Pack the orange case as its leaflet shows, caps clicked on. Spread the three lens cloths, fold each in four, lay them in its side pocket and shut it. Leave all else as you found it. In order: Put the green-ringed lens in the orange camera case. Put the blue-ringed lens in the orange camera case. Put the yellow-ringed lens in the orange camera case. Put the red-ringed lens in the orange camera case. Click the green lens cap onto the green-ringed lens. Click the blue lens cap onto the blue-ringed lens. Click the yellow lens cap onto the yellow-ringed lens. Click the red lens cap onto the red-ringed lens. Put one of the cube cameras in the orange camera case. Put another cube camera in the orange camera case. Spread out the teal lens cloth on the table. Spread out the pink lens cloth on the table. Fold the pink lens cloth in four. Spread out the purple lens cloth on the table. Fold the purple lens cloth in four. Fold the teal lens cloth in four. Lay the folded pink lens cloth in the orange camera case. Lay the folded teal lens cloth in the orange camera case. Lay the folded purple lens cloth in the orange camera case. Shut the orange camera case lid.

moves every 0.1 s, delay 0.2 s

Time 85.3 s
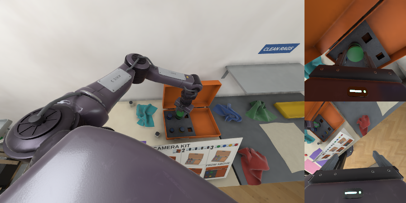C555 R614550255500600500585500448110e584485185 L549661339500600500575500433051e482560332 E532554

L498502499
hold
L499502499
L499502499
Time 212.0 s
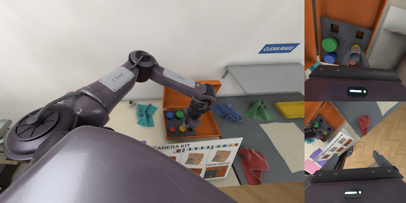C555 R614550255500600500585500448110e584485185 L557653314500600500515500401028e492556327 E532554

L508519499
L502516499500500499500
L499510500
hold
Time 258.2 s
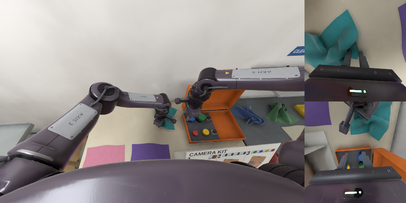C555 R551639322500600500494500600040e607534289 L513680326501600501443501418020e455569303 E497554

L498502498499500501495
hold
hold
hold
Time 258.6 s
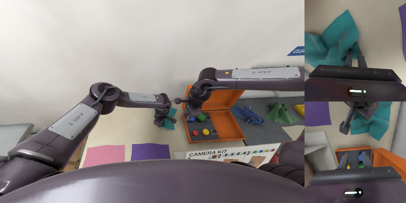C555 R551638322500600500494500600040e607534289 L513680326500600500443501418015e456569303 E497554

L498502497499500500496
hold
hold
hold
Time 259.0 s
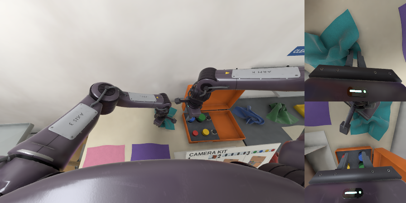C555 R551638322500600500494500600040e607534289 L513680326501600500443501418011e455569303 E497554

L498502497500500500497
hold
L498502498499500501500
hold
L498502498499500500497
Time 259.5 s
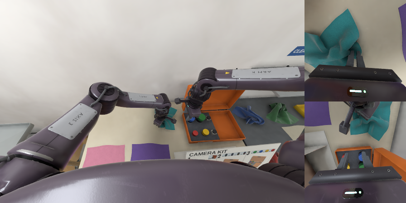C555 R551638322500600500494500600040e607534289 L513680326501600501443501418007e456569303 E497554

hold
L497501497500500500507
L497502497
hold
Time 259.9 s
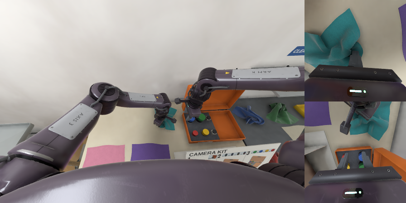C555 R551638322500600500494500600040e607534289 L513680326501600500443501418000e455569303 E497554

hold
hold
hold
L499502499499500501495
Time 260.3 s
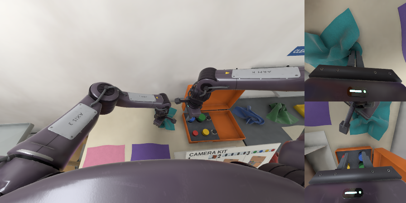C555 R551638322500600500494500600040e607534289 L513680326501600500443501418004e455569303 E497554

hold
L499502498500500500500
hold
hold
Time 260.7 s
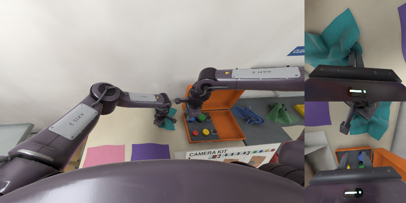C555 R551638322500600500494500600040e607534289 L513680326500600500443500418004e456569303 E497554

L498503498
hold
L498502498
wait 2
L497502498
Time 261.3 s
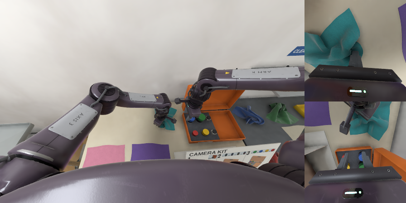C555 R551638322500600500494500600040e607534289 L513680326501600500443500418000e455569303 E497554

L496502497
L494502496500498501500
L492502495500497501500
L490502494499496500500
L487502493499495500500
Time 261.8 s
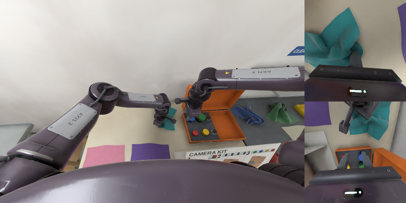C555 R551638322500600500494500600040e607534289 L512680326500600501444501417000e454569303 E497554

L485502492500494500500
L484502492500493501500
L484502492499493501500
L485502491499494500500
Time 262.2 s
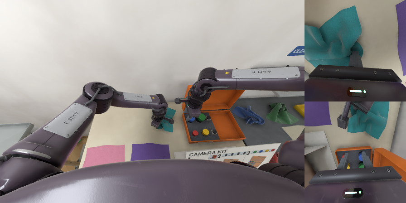C555 R551638322500600500494500600040e607534289 L507680323501600501451501413000e447569304 E497554

L485502491499494500500
L485502491499493501500
L484502491500493501500
L484502492500493500500
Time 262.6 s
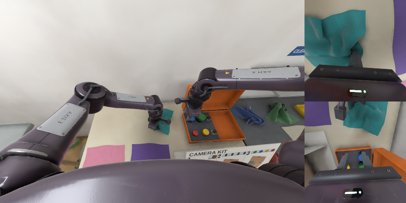C555 R551638322500600500494500600040e607534289 L502680321500600500460500409000e441570304 E497554

L485502492499494500500
L485502492499494501500
L485502491500493501500
L485503491500493500500
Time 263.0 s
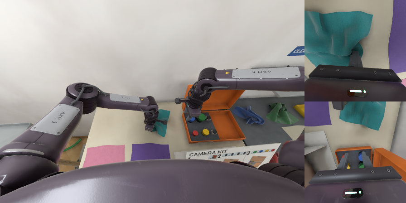C555 R551638322500600500494500600040e608534289 L496680318500600500469500405000e435570304 E497554

L487502492499495500500
L488502493499496500500
L491503495499496500500
L494502496
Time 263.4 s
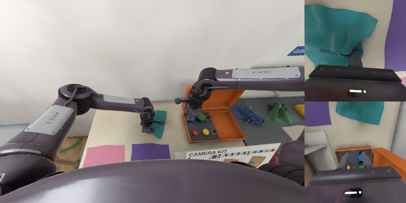C555 R551638322500600500494500600040e608534289 L491680315500600500477500403000e429571303 E497554

L496502497500499501500
hold
hold
R498500500500500500515 L497499498
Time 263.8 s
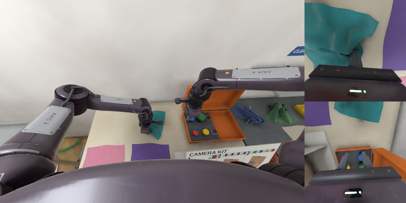C555 R552638322500600500494500600040e608534289 L489680315500600500480500402000e428571302 E497554

R496501501500501500500 L497495498
R493502503500502500500 L499487498
R491504505500502500500 L499479498499499500520
R489506507501503499500 L498477496500495500500
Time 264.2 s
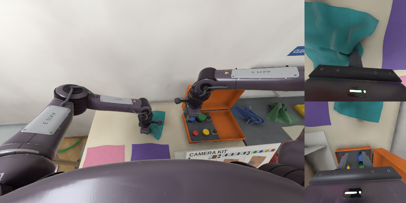C555 R551639322500600500495500600040e606534290 L488679314499600500480500402000e427569302 E497554

R487507509501504499500 L497479494500491500540
R486508510500504500500 L496483491500488500540
R485508510500504500500 L496486490500486500540
R485508510500504500500 L496487490500485500540
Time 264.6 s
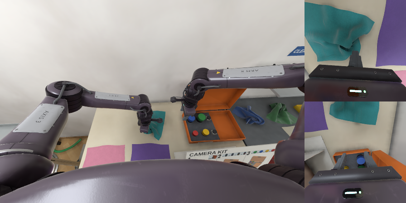C555 R546642327500600500500500600055e601536295 L488670313500600500490499401000e423566302 E497554

R485508510500504500500 L496487490500485500535e493495499
R486508510500505500500 L496488489500485500500
R486508510501504500500 L496488489500485500500
R486508510501504500500 L496488489500486500500
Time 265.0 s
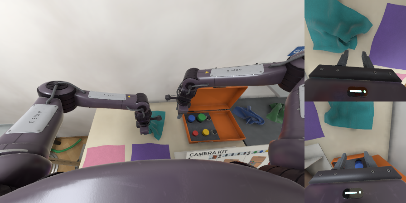C555 R540646332500600500507500600055e594539301 L486664308500600500513500401055e419565302 E497554

R486507510500504500500 L495488490500486500500e495492500
R486508510500504500500 L496488490500485500500e498487502
R486508510501504500500 L496488490500485500500e500483503
R488507508500504500500 L497490491499488500500e499486502
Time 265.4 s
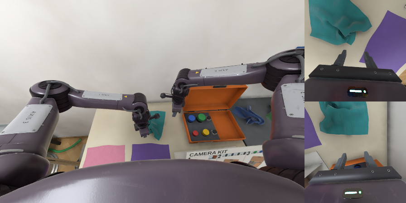C555 R534650337500600500513500599055e587542305 L485659304500600500535500406055e417562301 E497554

R491504506500503500500 L498491493500491500500e499491501
R494503504 L498494494500494500500e499496500
R496502502 L498497496500496500500
hold
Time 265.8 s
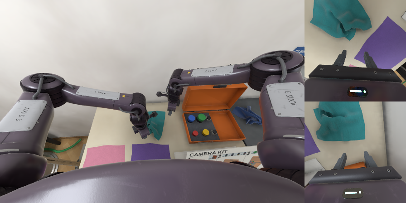C555 R529653340501600500518500598055e582545307 L484655301500600500550500414055e416557302 E497554

L500499499
hold
hold
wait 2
R501499499500501500500 L500500499
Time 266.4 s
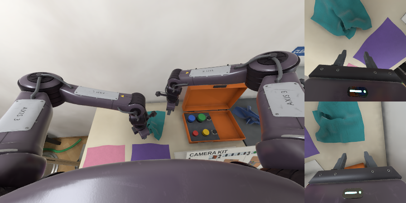C555 R528654341500600500518500598055e582545307 L484654300500600500552500415055e416557302 E497554

hold
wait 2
R500500499501498500505 L501500499500499500507
R499500499501496500500 L502501499500498500500
R498500500500494499500 L503501499500497500500
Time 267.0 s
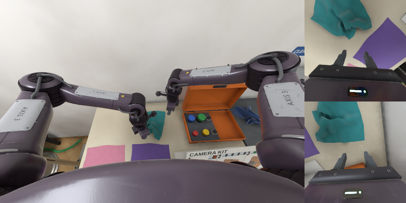C555 R529654341500600500519500598055e582545307 L484654300500600500553500415055e416557302 E497554

R497501501501491499500 L505502500501495500500
R496502501501488499500e488496504 L507503500502493499500
R496503501501486498500e488496504 L508504499502492499500
R495503501502484498500 L508505500501492499500
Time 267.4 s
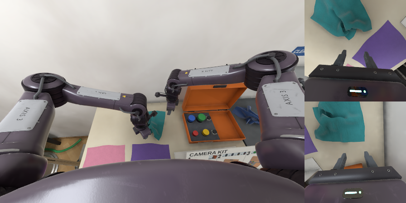C555 R528655342501600501507499600060e579544308 L486655301500600500558500418062e418559302 E497554

R496503500501484498500 L508504500501491499500
R495502502501484498500 L509503500502491499500
R495503502502484498500 L509504500502492499500
R495503502502484498500 L509504501502492499500
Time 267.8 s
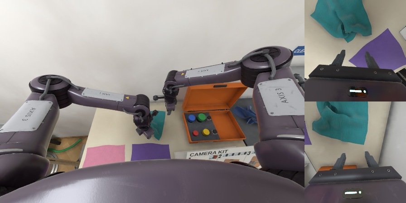C555 R526655343504600503483497599060e575542309 L490657301501600503568501427062e421561303 E497554

R495503502502484498500 L509504500502491499500
R496503502501484498500 L509505500502491498500
R496503501501484499500e494505502 L508505500501492498500
R495503501502485499500e498507501 L508504500501492499500
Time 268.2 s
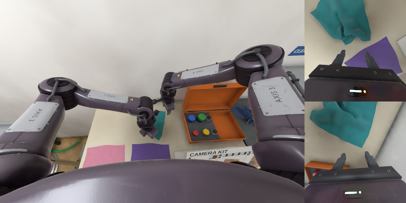C555 R524657344506600507459496591060e571542310 L494659302502600506577502437062e424564303 E497554

R495504501502485498500e497508501 L509504500502491499500
R495504501501484498500e498511501 L509504500502491499500
R494502503501484498500e498511501 L508503501502492499500
R496503502502484498500e498510501 L508505500501492499500e509505500
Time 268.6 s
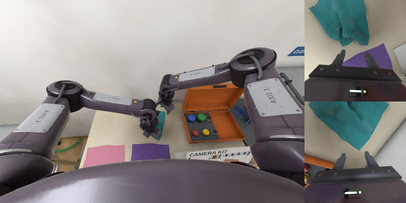C555 R522659345506599510438496578060e570546311 L498661302503600508585501448062e427567303 E497554

R495503501502484498500 L508504500501491499500e509503500
R495503501501484498500 L508504500502491499500
R495503501501484498500e496505500 L508505499502491499500
R494502502502485499500e500508500 L508504500502492499500
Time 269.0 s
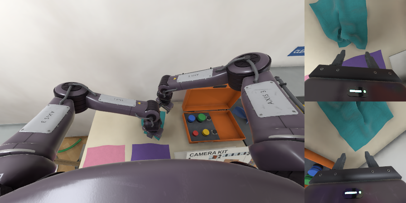C555 R520661346506599514420496560060e569548311 L501664303503599511591501460062e431570303 E497554

R495503502502485499500e498506500 L509504500502492499500e504505501
R495503502501484498500e494504501 L508505501502491499500
R495503502501484498500e497505500 L507506501501492499500
R495505501501484498500e498508500 L505510500501494499500
